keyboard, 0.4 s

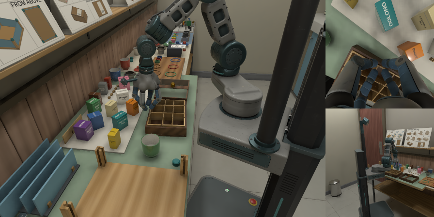R -82 505 828, -5 100 2, 29 -1 96, 20, tips 0 -20 157, 20 0 157, 0 19 157, -20 0 157. Base. Camera 600, -1 54 84, 100 2 0

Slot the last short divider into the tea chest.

> a37 r4 s2 i2 q29 j2 middle 0 1 0
